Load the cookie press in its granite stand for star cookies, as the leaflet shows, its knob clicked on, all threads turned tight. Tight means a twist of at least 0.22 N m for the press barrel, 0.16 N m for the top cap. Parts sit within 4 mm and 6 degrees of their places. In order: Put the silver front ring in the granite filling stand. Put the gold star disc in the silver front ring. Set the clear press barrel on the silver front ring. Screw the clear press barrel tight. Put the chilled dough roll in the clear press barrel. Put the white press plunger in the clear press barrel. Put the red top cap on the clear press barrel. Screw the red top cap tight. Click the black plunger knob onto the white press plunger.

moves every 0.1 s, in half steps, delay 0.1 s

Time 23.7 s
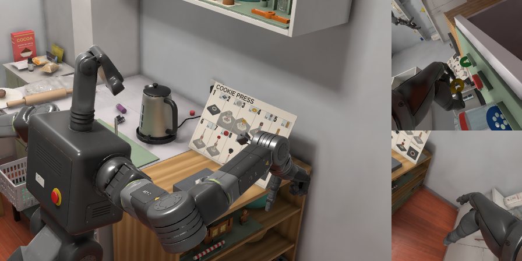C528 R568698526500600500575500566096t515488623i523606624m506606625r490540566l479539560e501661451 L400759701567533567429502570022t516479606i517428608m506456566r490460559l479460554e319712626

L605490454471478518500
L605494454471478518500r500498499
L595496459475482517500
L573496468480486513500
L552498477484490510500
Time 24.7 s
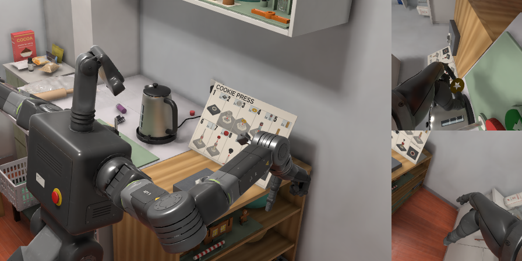C528 R568698526500600500575500566096t515488623i523606624m506606625r490540566l479539560e501661451 L435757686540567563413504550023t517479606i517428608m506455564r490457557l478459552e330684653

L543498484489492507500
L541498483491492507500e537500537
L547498480489492509500e534524535
L562496476483488510500
L575496470478484511500
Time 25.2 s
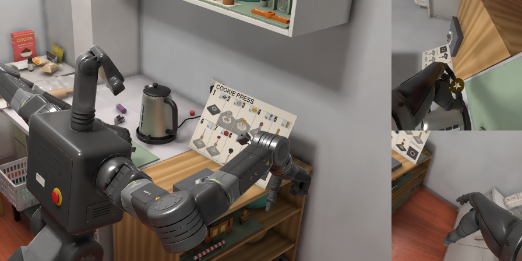C528 R568698526500600500575500566096t515488623i523606624m506606625r490540566l479539560e501661451 L445757681531574559410503543023t517479606i517428608m506455564r490457557l478459552e340682664

L588498462472482512500
L601496455468482512500
L605494454466480511500
L607494456466480509500
L607496454467480508500
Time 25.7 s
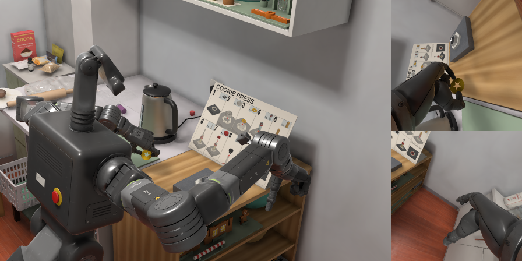C528 R568698526500600500575500566096t515488623i523606624m506606625r490540566l479539560e501661451 L467757671515589542404503527023t517479606i517428608m506455564r490457557l478459552e358714673

L607496456467478506500
L603496456467478504500
L603496458465478503500
L603496458465478503500
L602496460465478503500
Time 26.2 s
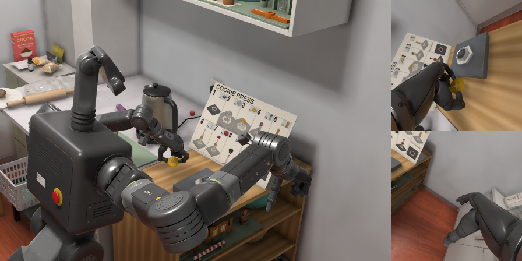C528 R568698526500600500575500566096t515488623i523606624m506606625r490540566l479539560e501661451 L493757660506599516400504508023t517479606i517428608m506455564r490457557l478459552e392733674

L603498458465478503500
L601498457467480502500
L592506460467480502500
L579518467467478502500
L553532481470480500500
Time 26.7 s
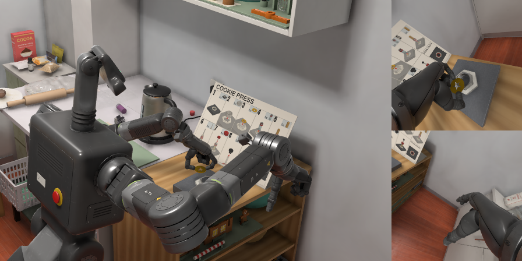C528 R569698526500600500575500566096t515488623i523606624m506606625r490540566l479539560e501661451 L517758648502599488401501490023t517479606i517428608m506455564r490457557l478459552e419738667

L527538492478484497500
L506532501486490496500
hold
hold
hold
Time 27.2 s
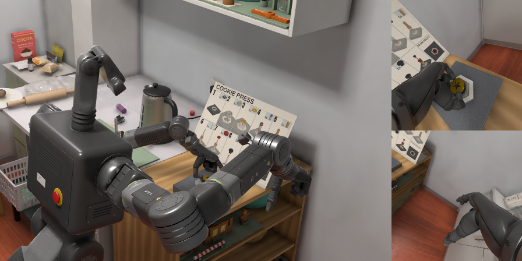C528 R568698526500600500575500566096t515488623i523606624m506606625r490540566l479539560e501661451 L523764646505596474402499480023t517479606i517428608m506455564r490457557l478459552e423742661

L498498500
hold
hold
L496498499
L494496499
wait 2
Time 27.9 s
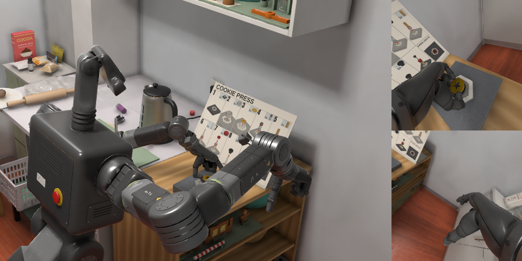C528 R569698526499600500575500566096t515488623i523606624m506606625r490540566l479539560e501661451 L523764646505597474402500480023t517479606i517428608m506455564r490457557l478459552e422743661

hold
L498502500506500499500
L498506500512500498500t499498499i501505498l500499500
L496510499516500498500
L496508501514500500500
hold
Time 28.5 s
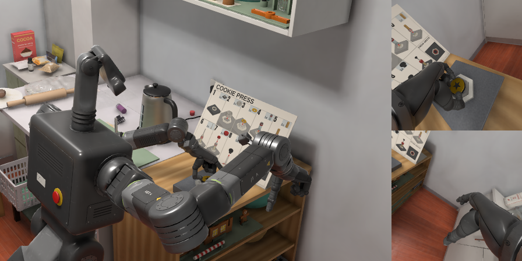C528 R568698526499600500575500566096t515488623i523606624m506606625r490540566l479539560e501661451 L522766646505598483402502480023t516479606i517428608m506455564r490457557l478459552e422743661

L498500502
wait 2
Lt499499499i500502499
Lt499500500i500501500
Lt500501500i500499500
Lt500502500i500498500
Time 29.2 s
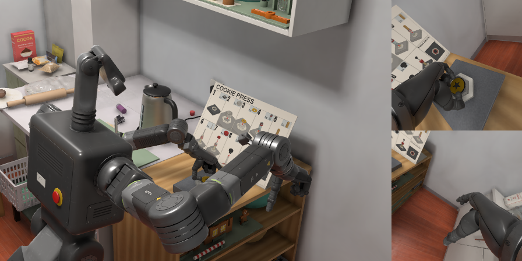C528 R568698526499600500575500566096t515488623i523606624m506606625r490540566l479539560e501661451 L522766646505599484402502480023t516479606i517427608m506455564r490457557l478458552e422743661

Lt500503500i500497500
Lt500503500i500497500
Lt499504501i499497500
hold
Lt500503501
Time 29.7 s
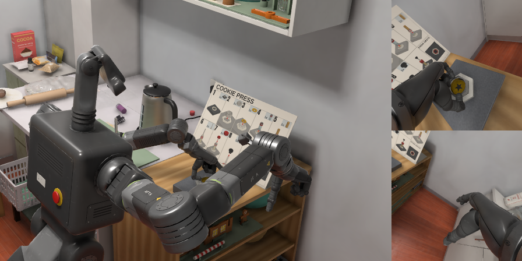C528 R568698526499600500575500566096t515488623i523606624m506606625r490540566l479539560e501661451 L522766646505599484402502480029t516483607i516423608m506455564r490457557l478458552e422743661

Li500499500
L498494500t500502500
L498482500
L500466500m500500502r500501501l500501501
L500452502t500499500m500501505r500502504l501502503
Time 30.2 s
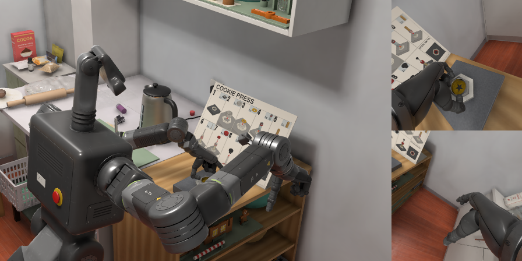C528 R569698526499600500575500566096t515488623i523606624m506606625r490540566l479539560e501661451 L522764646505599484402502480032t516485607i516422608m506455564r490457557l478459552e422743662

L498450500m500500506r500501504l500501502
L498460500m500500506r500501503l501502503
L498472500m500500505r500500502l501502503
Lr500500502
Lr500500502l500500502
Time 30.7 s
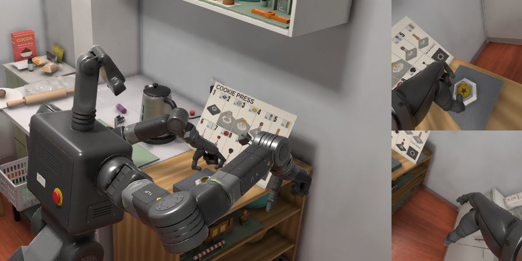C528 R569698526499600500575500566096t515488623i523606624m506606625r490540566l479539560e501661451 L522755646505599484402502480030t516485607i516422608m506456573r490459562l479462557e425739663

Lr500500502
Lr500500502
Ll500499501
Lt501501503i500497505m499500504
Lt502508512i501488514m499495523
Lt501518516i504479516m499472544r500500501
Lt497524511i506479509m498446543
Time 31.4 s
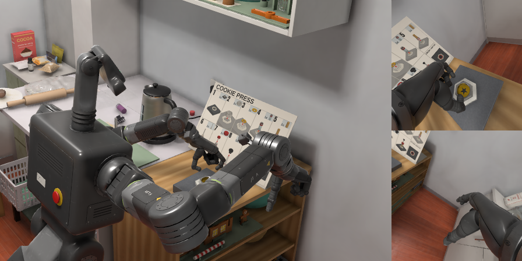C528 R569698526499600500575500566096t515488623i523606624m506606625r490540566l479539560e501661451 L522755646505599484402502480035t517487612i516417615m507456582r490459565l478461559e425739663

Lt499518504i506487502m500451525
Lt499509500i504495500m503467506
Lt500503499m502484500
Li501500500
L496498501t500496501i501502501m500504500
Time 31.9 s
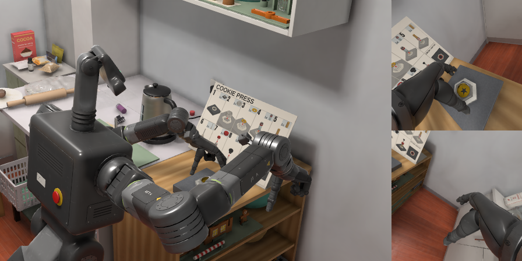C528 R569698526499600500575500566096t515488623i523606624m506606625r490540566l479539560e501661451 L522755646505599484402502480096t515512623i523394624m506397625r490459566l479461559e425739663

L480494511502500500500t500490502i500507501m500512500
L461492523t500485501i500512500m500512500
L434488539502500500500i500512500m500505500
L414484551502500500500t500493500i500504500m500505500
L403480559504500501500i500503500
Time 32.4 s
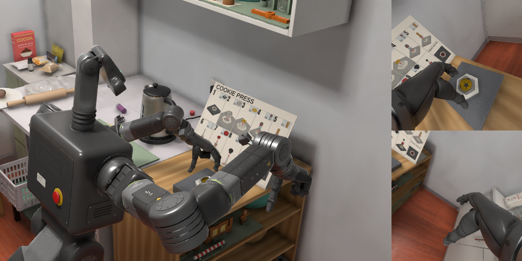C528 R569698526499600500575500566096t515488623i523606624m506606625r490540566l479539560e501661451 L516754650505599485402502480076t515498626i524407625m506406625r490459566l479461559e419739666

L401482559t500508499m500502500
L399482561504500503500t500501500i500505500m500504500r500500498l500500499
L399482561i501500500m500501500r500501500l500500501e395470526
L399482561502500502500t500492500i500501500m500502500r500500499l500500499
L399482561502500502500t500493500i500501500m500502500r500500497l501500497
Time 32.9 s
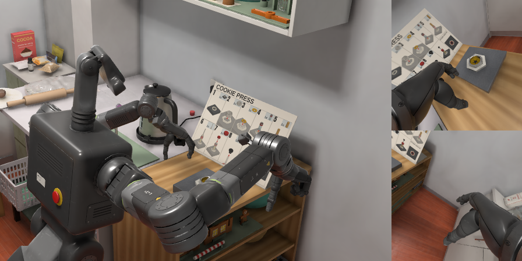C528 R568698526499600500575500566096t515488623i523606624m506606625r490540566l479539560e501661451 L492750665504599488402502480071t515498625i524412625m506411625r490459565l478461559e395735673

L399482561504500503500t500494500i499502500l501499497
L399482561t500503499i500498500m500498500r500500502l500500502
L401482559502500500500i500498500r500500502l500500502
L401482561502500500500r500500502
L398484563504500503500r500500501l500500501
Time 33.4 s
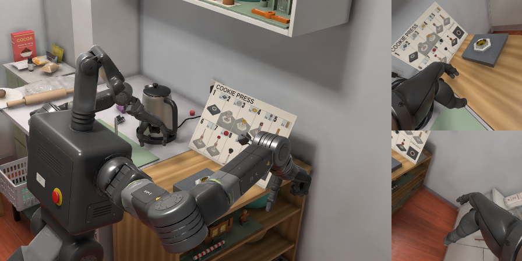C528 R568698526499600500575500566096t515488623i523606624m506606625r490540566l479539560e501661451 L467745679504599491402502480069t515495624i524411625m506411625r490460565l479461559e368724674

L401484559
L414486551502500502500
L434488539e440360484
L445490533502502502500e464334483
L440488536e477334475
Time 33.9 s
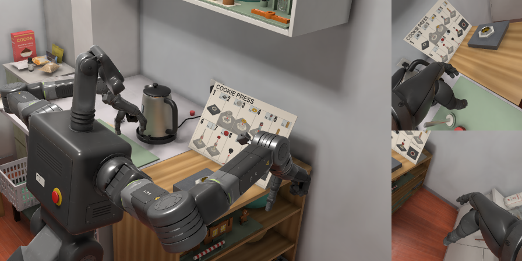C528 R568698526500600500575500566096t515488623i523606624m506606625r490540566l479539560e501661451 L445742692503600493402501481071t515496624i524411625m506410625r490460566l478461560e346698669

L422482550504500501500e479370463
L405482560504498501500
L398482563
L399484561502500500500
L401484559502500502500
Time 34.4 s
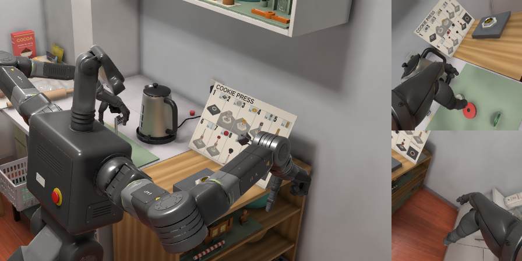C528 R568698526500600500575500566096t515488623i523606624m506606625r490540566l479539560e501661451 L426738703502600496402501480071t515496624i524411625m506410625r490460566l478461560e340670661

L403482559504500503500
L403482559
L403488559504500503500
L410500554504500503500
L429516543
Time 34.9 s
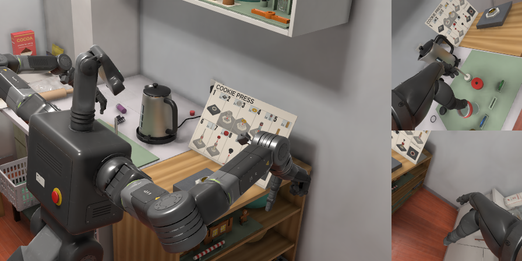C528 R568698526500600500575500566096t515488623i523606624m506606625r490540566l479539560e501661451 L401735718501600498402501480071t515496624i524411625m506410625r490460566l478461560e335669655

L460532525502502502500
L486534510
L498520502502500502500
hold
hold
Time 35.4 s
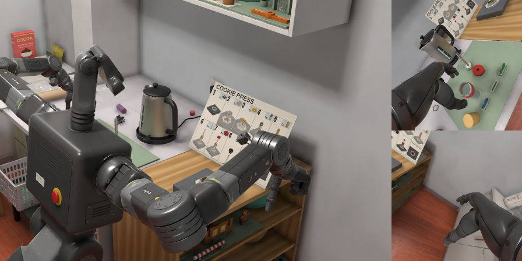C528 R568698526500600500575500566096t515488623i523606624m506606625r490540566l479539560e501661451 L391740724500600500402500481071t515496624i524411625m506410625r490460566l478461560e335672656

L502498500
hold
hold
L504500501
L506500501
hold
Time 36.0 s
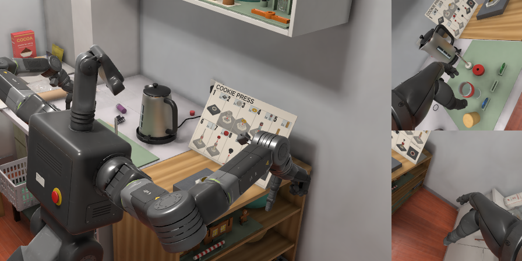C528 R568698526500600500575500566096t515488623i523606624m506606625r490540566l479539560e501661451 L391740724500600500402500481071t515496624i524411625m506410625r490460566l478461560e335672656

hold
hold
L502514500
L502532500
L502548500
L502550502
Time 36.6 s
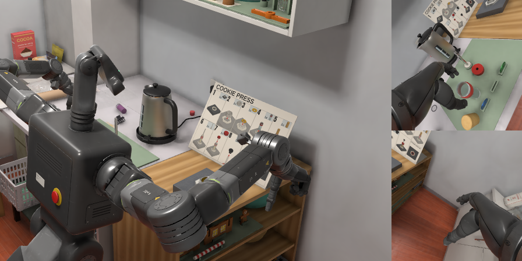C528 R568698526500600500575500566096t515488623i523606624m506606625r490540566l479539560e501661451 L392745724500600500402500481071t515496624i524411625m506410625r490460566l478461560e335673657

L502546502
L502538500
L500522500
hold
hold
